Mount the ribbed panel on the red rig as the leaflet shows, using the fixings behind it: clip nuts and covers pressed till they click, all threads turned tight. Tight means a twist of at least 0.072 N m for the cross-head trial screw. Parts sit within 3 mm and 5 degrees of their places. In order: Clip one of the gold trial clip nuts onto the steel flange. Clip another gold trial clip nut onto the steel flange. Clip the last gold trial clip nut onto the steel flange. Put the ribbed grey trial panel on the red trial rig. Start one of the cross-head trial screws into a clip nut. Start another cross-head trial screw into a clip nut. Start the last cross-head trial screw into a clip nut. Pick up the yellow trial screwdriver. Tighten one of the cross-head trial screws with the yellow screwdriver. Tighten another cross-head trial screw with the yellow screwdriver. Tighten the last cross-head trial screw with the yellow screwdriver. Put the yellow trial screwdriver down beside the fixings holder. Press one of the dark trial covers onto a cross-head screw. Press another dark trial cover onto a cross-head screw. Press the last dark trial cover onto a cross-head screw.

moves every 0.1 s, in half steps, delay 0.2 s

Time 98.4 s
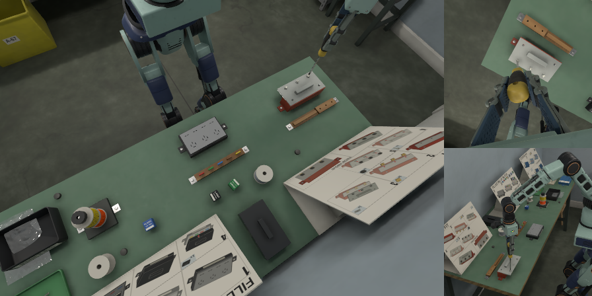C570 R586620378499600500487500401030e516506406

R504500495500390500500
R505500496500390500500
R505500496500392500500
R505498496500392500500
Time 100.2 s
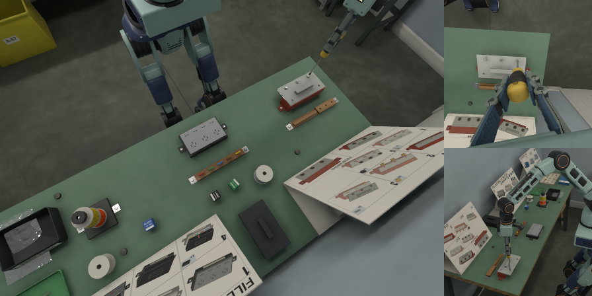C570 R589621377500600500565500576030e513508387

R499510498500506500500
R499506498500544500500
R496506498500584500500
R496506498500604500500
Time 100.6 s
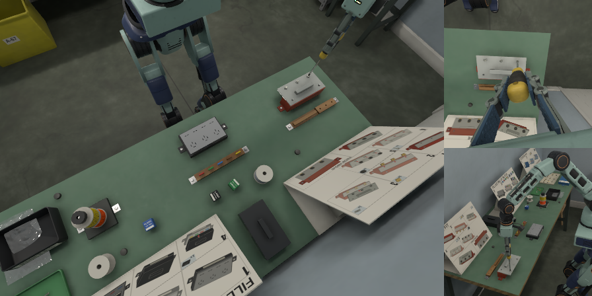C570 R589622377500600500569500572030e514508387

R494506499500608500500
R494506499500608500500e506496535
R496506501500606500500
R494506502498606501500
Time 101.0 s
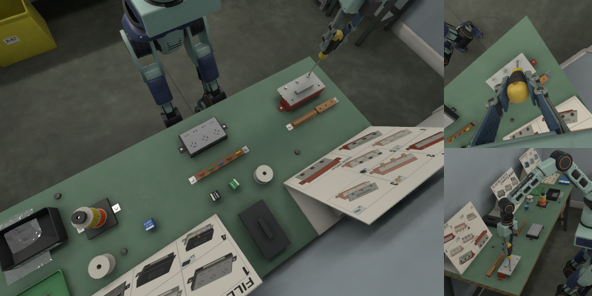C570 R588622376500600500600500504030e514507391

R495506504498606501500
R495506504500608500500
R495506504500608500500
R496506505500608500500
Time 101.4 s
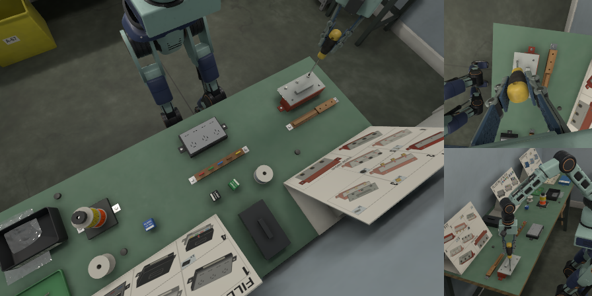C570 R587622377500600500573500432030e515506398

R499506506501606502500e512504536
R501506504501604502500
R500506507500606500500
R500506507500608500500
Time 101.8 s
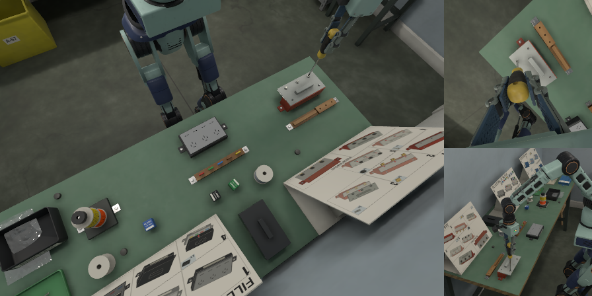C570 R586622378500600500502500400030e516506405

R502506506500608500500
R504506505501608502500
R504506505500606500500
R504506502500606500500e514516535
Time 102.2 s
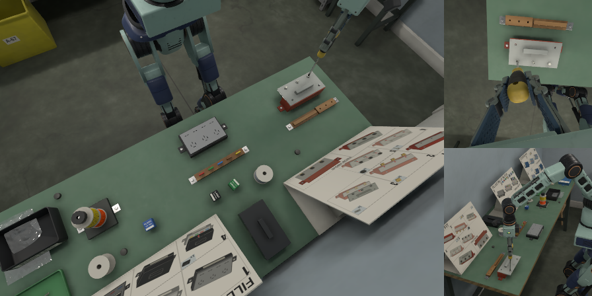C570 R587622379500600500437500423030e518507411

R504506502500606500500
R506506501500608500500
R506506501500606500500
R504506499500606500500
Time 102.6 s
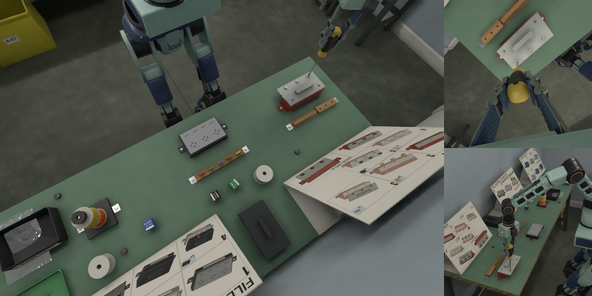C570 R588622379500600500400500502030e521510418

R504506499500606500500e518522534
R505506496500606500500
R505506496500608500500
R502506496500606500500
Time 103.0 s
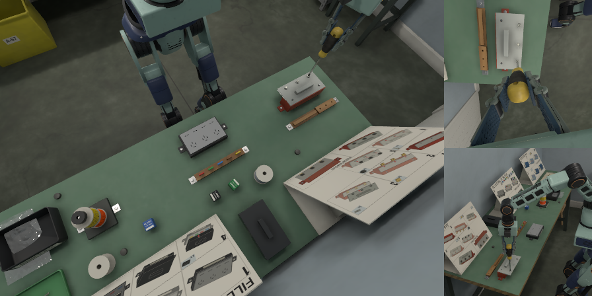C570 R589622379500600500424500565030e524514424

R501506494498606501500
R501506494498608501500e517530530
R499506496498602501500
R498506497498584501500
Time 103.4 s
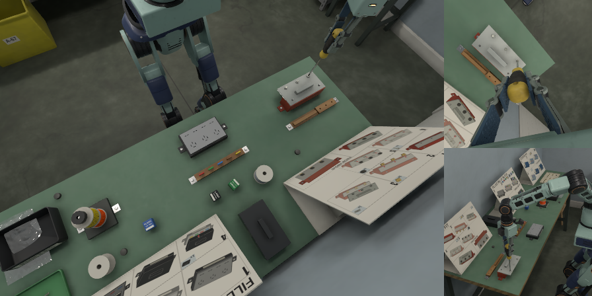C570 R589622378500600500504500600030e527518429

R499506498500560500500
R498506497500548500500e509518516
R496508498500548503500e520546537
R497508500500542503500e533582560
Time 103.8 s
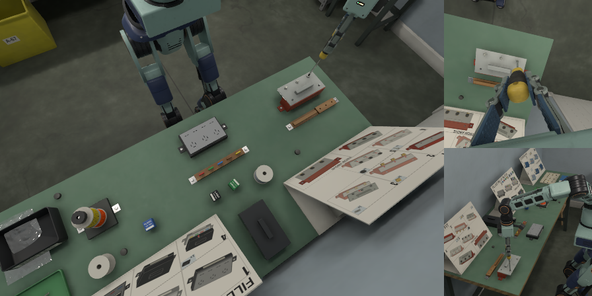C570 R589622377500600500556500583030e529522434

R500506500498524501500e525568546
hold
hold
hold
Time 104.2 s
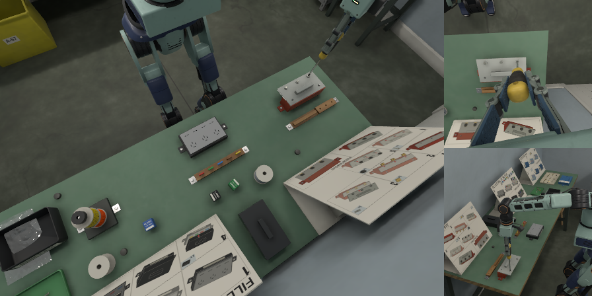C570 R589622377500600500572500569030e533533442

R500498500498498501500
R501490502498488501500
R498488501497450500500
R496492501500410500500
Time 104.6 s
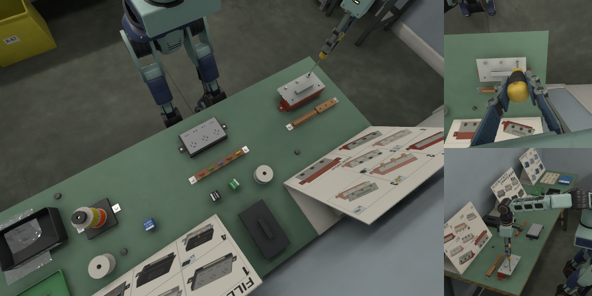C570 R589622377499600500571500570030e533534442

R494498502500392500500e489470486
R493500500500392500500
R491500502500394500500
R491498502500392500500e484468479
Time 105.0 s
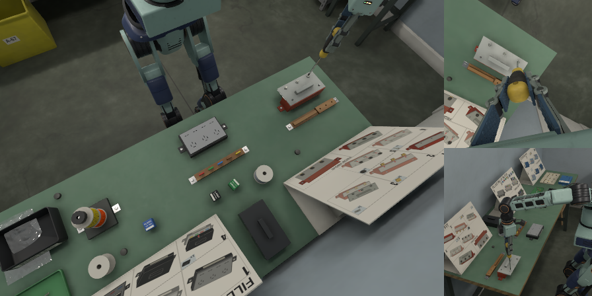C570 R588620377500600499512501599030e531528441

R491498502500392500500e484470479
R490498500501390502500e484470475
R488498497501390502500e483468470
R488498497500392500500e481468472
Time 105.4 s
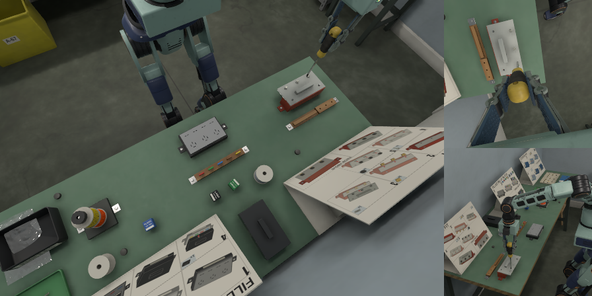C570 R586621377500600499435500576030e527521437

R488498497500390500500e480470470
R489498496500388500500e482472469
R491500494500390500500
R489500496501390502500
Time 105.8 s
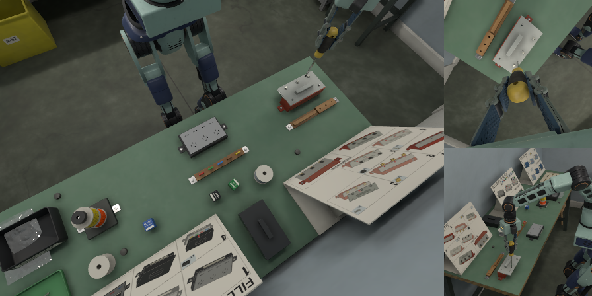C570 R583620377500600499400500504030e523514430

R488498494501392502500
R490498490500392500500
R491498492500390500500e484484469
R493498490500392500500e487488472
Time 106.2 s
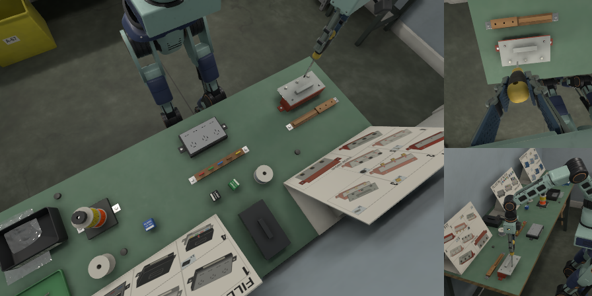C570 R581620375499600499430499428030e519509422

R493500490500392500500e489488468
R493498490500390500500
R494498492500390500500
R497498492500390500500
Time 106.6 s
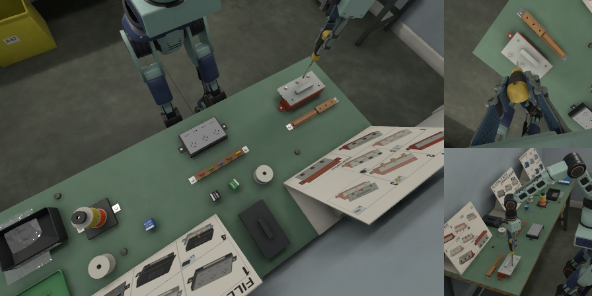C570 R580620374500600499495499400030e516505415

R497500492498390501500
R498500494500392500500e491496474
R499498496500392500500
R499498496500392500500
